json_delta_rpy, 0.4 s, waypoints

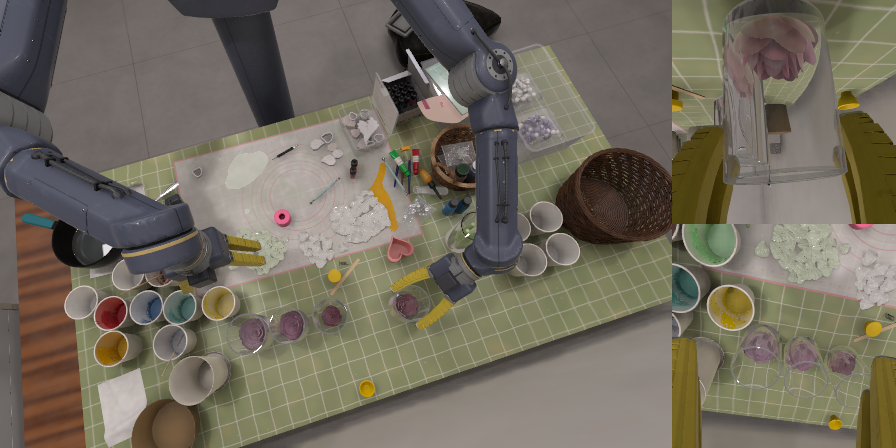R 675 0 281, 0 0 -100, -30 95 0, 110. L 753 374 96, 39 -68 -61, 87 50 0, 77. Camera 795 225 931, -29 -1 -96, 5 100 -3

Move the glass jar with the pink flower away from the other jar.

{"right": {"position": {"x": -0.1, "y": 0.0, "z": 0.1}}, "left": {"position": {"x": 0.0, "y": -0.1, "z": 0.0}, "grip": 0.98}}
